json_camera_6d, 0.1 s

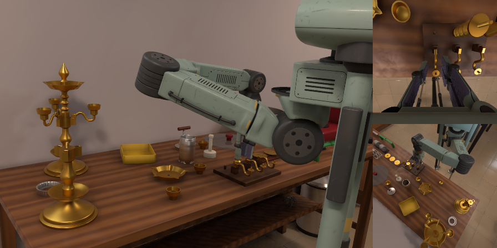R 188 98 1180, -6 95 31, 78 -15 61, 30. Base. Camera 467, 6 -97 -24
{"arm": {"position": [0.188, 0.098, 1.180], "rotation": [-0.628, -0.280, 0.726, 0.776, -0.151, 0.613], "gripper": 0.030}, "base": [0.000, 0.000, 0.000]}

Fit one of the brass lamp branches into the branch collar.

{"arm": {"position": [0.190, 0.098, 1.182], "rotation": [-0.627, -0.280, 0.727, 0.777, -0.157, 0.610], "gripper": 0.030}, "base": [0.000, 0.000, 0.000]}
